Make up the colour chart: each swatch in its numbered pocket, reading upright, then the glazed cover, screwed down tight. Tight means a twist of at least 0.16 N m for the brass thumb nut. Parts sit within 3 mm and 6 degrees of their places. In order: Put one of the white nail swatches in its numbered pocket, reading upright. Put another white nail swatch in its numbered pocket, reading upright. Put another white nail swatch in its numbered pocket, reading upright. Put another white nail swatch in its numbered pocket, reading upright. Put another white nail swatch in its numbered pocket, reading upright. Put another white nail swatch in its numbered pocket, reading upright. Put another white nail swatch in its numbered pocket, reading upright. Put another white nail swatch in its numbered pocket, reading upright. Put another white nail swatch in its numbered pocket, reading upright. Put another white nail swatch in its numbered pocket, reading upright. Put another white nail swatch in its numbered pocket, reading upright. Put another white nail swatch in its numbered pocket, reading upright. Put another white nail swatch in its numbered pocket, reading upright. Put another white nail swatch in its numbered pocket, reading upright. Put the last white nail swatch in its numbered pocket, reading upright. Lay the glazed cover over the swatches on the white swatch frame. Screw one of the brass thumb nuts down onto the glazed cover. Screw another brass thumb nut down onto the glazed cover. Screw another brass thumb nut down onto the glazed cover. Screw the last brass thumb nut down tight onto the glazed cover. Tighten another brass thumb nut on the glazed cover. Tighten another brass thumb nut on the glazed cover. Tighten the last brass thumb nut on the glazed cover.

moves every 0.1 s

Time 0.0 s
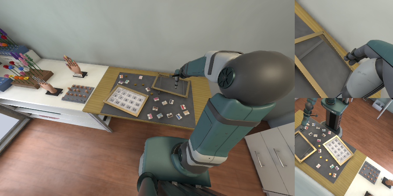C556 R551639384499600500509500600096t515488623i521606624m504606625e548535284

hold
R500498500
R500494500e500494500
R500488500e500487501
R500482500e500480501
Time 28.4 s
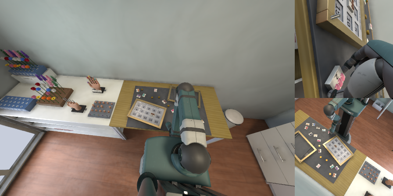C556 R555737327542589520456500590026t515517624i515572626m506543572e554618343

R498503496512481480500t500509499m500500497
R498503496513483481500m500500497
R499502497512487485500m500500497
R499502498508493491500
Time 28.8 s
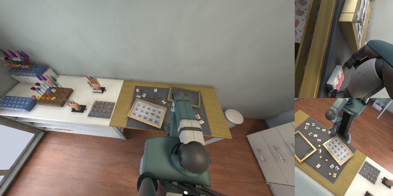C556 R555737327555569548435500576025t515517624i515572626m506544568e550633342

R500500499m500500497
R499492501500499499500
R496483504500498500500
R488476513500495501500t501508499m500501497
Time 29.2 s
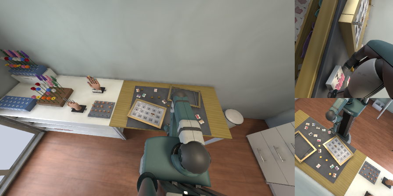C556 R555735327556566551432500574025t515517624i515572626m506544566e549632342

R478474523499492501500
R467481534498488501500
R458492541498486501500
R452498545499486502500
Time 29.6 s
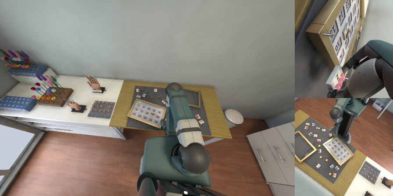C556 R542727340546567558422501562026t515517625i515572626m506545563e536615343

R450499545498487502500
R448499544498489502500
R447499543498490502500
R445499542498490502500
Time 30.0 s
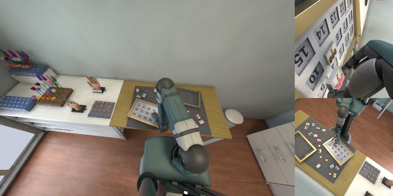C556 R521727358535570563413500549026t515517625i515572626m506545563e521603339

R444499542498491501500
R444500541498492501500
R445501538498493501500
R452505531498494501500
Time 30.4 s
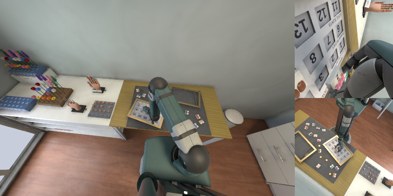C556 R498727375527572564408500538026t515517625i515572626m506545563e511598334

R463510522499496501500
R478514512499498501500
R490513504
R497508500
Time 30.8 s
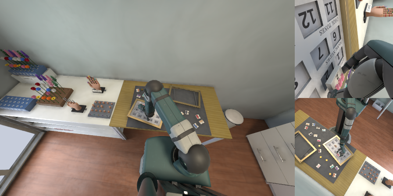C556 R488732381524573564406500535026t515517625i515572626m506545563e507603333

hold
hold
hold
R498500500500499500500
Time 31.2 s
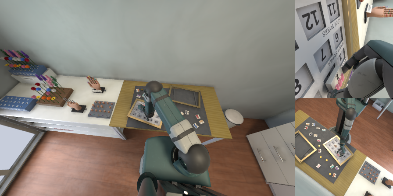C556 R487733381524573564406500535026t515517625i515572626m506545563e507604333

R497500499
hold
R500501500
R500502501
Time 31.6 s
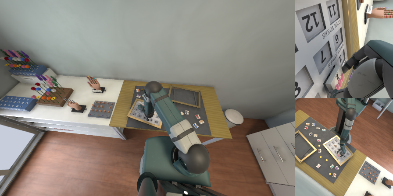C556 R487733381523573564406500534026t515517625i515572626m506545563e506604333

R500504500
hold
R500502499
hold
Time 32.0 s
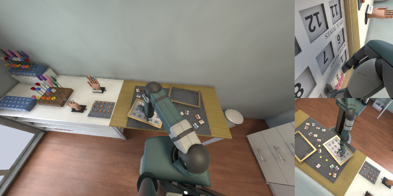C556 R486734381523573564406500534026t515517625i515572626m506545563e506605333

hold
hold
R500498500503498499500
R501496500506497498500
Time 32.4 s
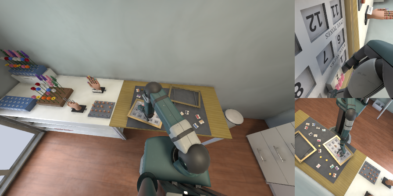C556 R486734381523571566405500532026t515517625i515572626m506545563e506605333

R501498500
R500502500502499499500
R500504500
R500503499
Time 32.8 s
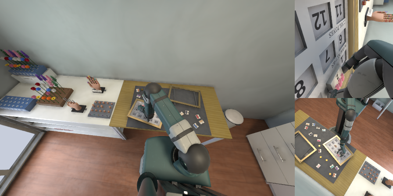C556 R487734381523569569405500531026t515517625i515572626m506545563e506607333

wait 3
Rt500504499i500496499
Rt501500500i500499500
Rt500498500i500502500
Rt500496500i500504500
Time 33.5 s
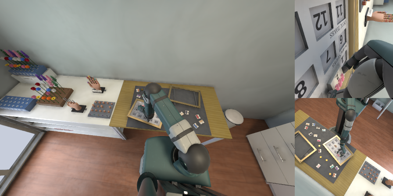C556 R487734381522569569405500531028t516516624i515573626m506545563e506607333

Ri500504500
Ri500505500m500500501
Rt500501500i500503500m500499505
Rm500498507
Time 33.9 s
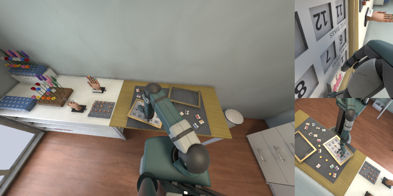C556 R487734381522569569405500531033t515513624i515578626m506544564e506607333

Rt500502500m500499507
Rm500500506
R500498500m500501504
R500496500m500501503
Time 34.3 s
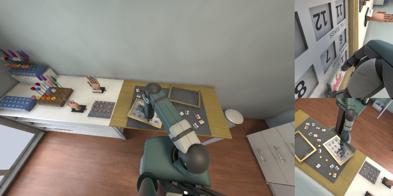C556 R487734381522569569405500531031t515515624i515578626m506543573e506607333

R500494500
R500493500m500500501
R500494500
hold
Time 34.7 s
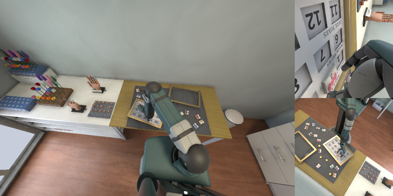C556 R486732381522569569405500531031t515515624i515578626m506544574e506604333

R500499500
hold
hold
R500492500t500496500i500504500
R500485501
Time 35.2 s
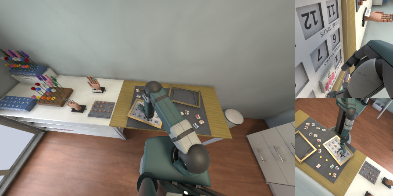C556 R486729381522569569405500531034t515513624i515580626m506544574e506603333

R497484508t500497500
R493488517499501501500
R487493534497502501500
R482497548496503502500
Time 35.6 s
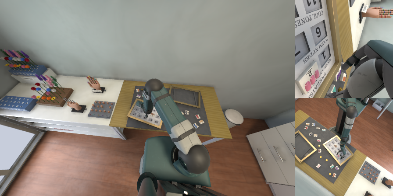C556 R483725390523571567406500533036t515512624i515582626m506544574e507599332

R478499558496504502500
R476499559495504502500
R478500553496503502500
R481503543497502501500
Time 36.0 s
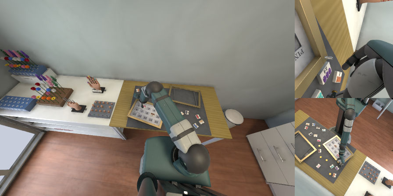C556 R474726413525575561407500538036t515512624i515582626m506544574e508605334

R488512527498501501500
R493520513499501501500
R497521504
R498516501
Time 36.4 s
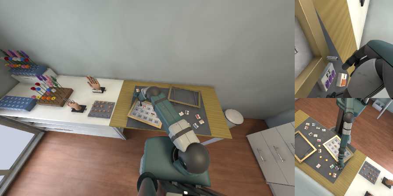C556 R471733418525576559408500539036t515512624i515582626m506544574e508616335

R499509499
hold
hold
hold
R499505499t500506500i500495500
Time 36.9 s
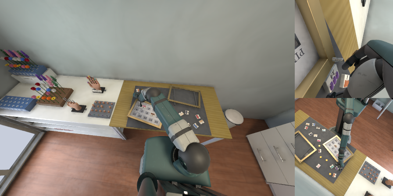C556 R471734418525576560408500539036t515512624i515582626m506544574e508619335

R499510498
R499509498i500495500
R499503500500500500500t500504500i500494500
Rt500504500
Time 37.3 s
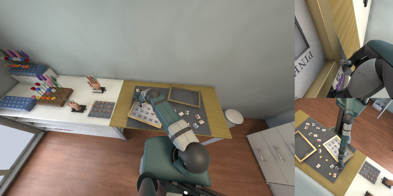C556 R470737418525576560408500539028t515517624i515576626m506544574e507621334

R500498499
R501490497i500497499
R503480493t500506499i501493499m500500497
R510468479t500507499i501492499
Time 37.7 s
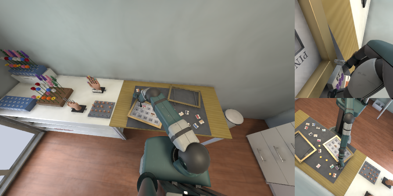C556 R471733416525576560408500538026t515518625i515574625m506544574e507617334

R517464463500499499500t500508499i501491499m500500497
R525473447501499499500m500500497
R530487438m500500497
R532497433t501508499m500500497
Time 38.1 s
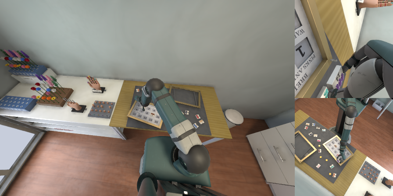C556 R480723397524576561407500537025t515519625i515573625m506544569e508597332

R532499433500499499500
R532500433501499499500m500500497
R533501433501499499500
R533502432501499499500
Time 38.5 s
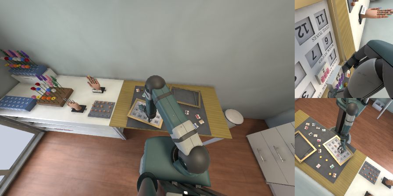C556 R493722370524575562407500536025t515519625i515573625m506544566e508592331

R532505434501499499500m500500497
R528514443
R522523455500499499500
R513525473m500501499
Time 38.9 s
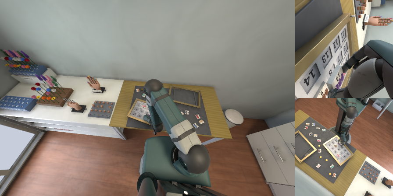C556 R504727347523574563406500534025t516519625i515573625m506544563e506602333

R506520488
R502511497
R501504499
hold
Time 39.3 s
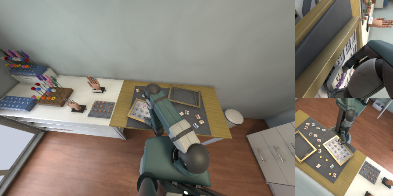C556 R505733344523574563406500534025t516519625i515573625m506545563e506609333

hold
R500502501501500500500
R501504502502500500500
R501504502
R500503501
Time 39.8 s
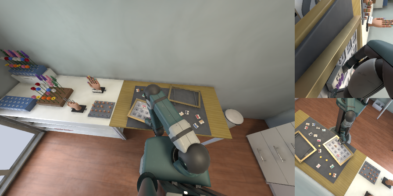C556 R506734345523573564406500534025t516519625i515573625m506545563e506611333

R500502500
R500502499
hold
hold
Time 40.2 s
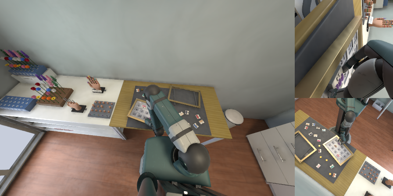C556 R506735344523573564406500534026t516518625i515573625m506545563e506612334

hold
Rt500504499i500496499
Rt500501500i500499500
Rt500498500i500502500
Rt500496500i500504500
hold
Ri500503500m500500501
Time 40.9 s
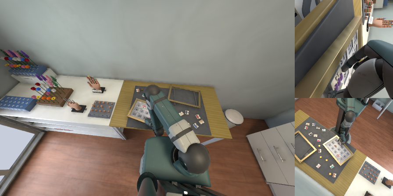C556 R506735344523573564406500534031t515515624i515577625m506545563e506612333

Rm500499505
Rt500501500m500500506
Rt500501500m500500506
Rm500500506
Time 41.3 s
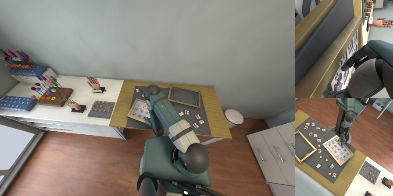C556 R506735344523573564406500534032t515515624i515578625m506544568e506612333

R500498500m500499505
R500496500
R500494500m500500502
R500493500
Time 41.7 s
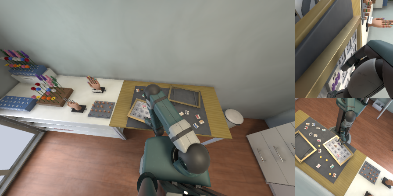C556 R505733345523573564406500534031t515515624i515578625m506543574e506610333

R500494500
R500496500
hold
hold
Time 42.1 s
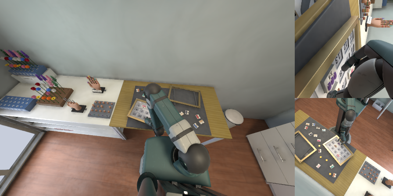C556 R505731344523573564406500534031t515515624i515578625m506544574e506608333

hold
R503492501500501500500t500499500i500502500
R507484503499503500500
R521483511498509501500
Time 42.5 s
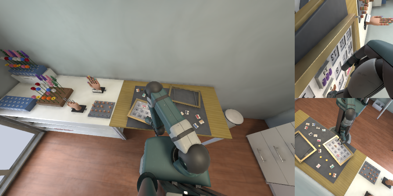C556 R507728345524573564406500535032t515515624i515579625m506544574e507605333

R536489519496515502500t500499500
R552494527495522503500
R562497531494525504500
R567499532494527505500
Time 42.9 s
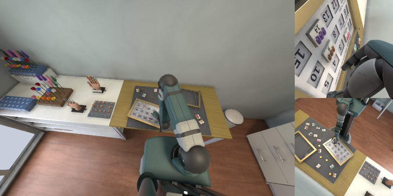C556 R529725356538579548422499563033t515514624i515580625m506544574e525597339

R569499532495526505500
R571499532495526505500
R571501529495525505500
R563509525496521505500
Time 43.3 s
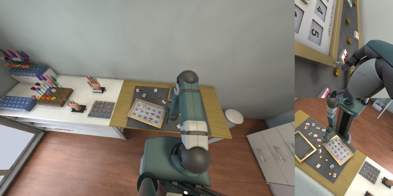C556 R556726368544585527449500586033t515514624i515580625m506544574e549592340

R551518518497516504500
R531521511499510502500
R515518505
R505511500500501500500
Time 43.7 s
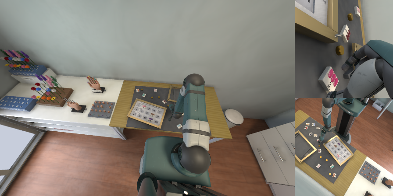C556 R567734372545587520460500591033t515514624i515580625m506544574e559597340

hold
R500500500
hold
R500501500t500506500i500494500
R500506500t500512500i500488500
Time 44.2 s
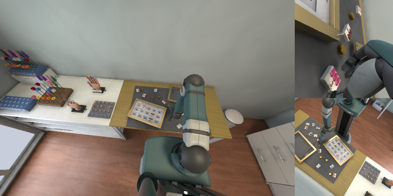C556 R567735372545587520460500592029t515516625i515577626m506544574e559598341

R500510500t500501500i500497500
R500508500t500506499i500495499m500500499
Rt500503500i500496500m500500501
Rt500504500m500500501
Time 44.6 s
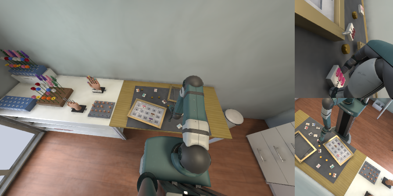C556 R567737372545587520460500592019t515523624i515570625m506544574e559601341

R500500500t500503500m500500501
Ri500498499m500500499
R500500500499502502500t500506498i501494498m500500497
R501499501497509508500t500507498i501493498
R503499502495517516500t501508499i501492499m500500497
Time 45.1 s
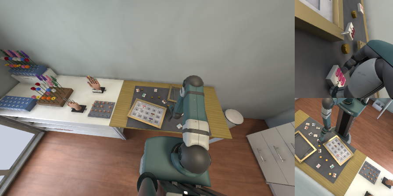C556 R567737372542589516464500593018t515524624i515569625m506544572e560600341

R504499503495526523500m500500497
R505498503497533526500m500500497
R505499501500536527500m500500497
R505500500503537527500
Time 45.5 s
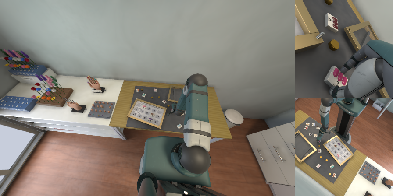C556 R568737372512599500506499600017t515524624i515569626m506544569e563596340

R505500499506538526500m500500497
R505501498509537525500
R504502496514536524500m500500497
R503502494518534524500
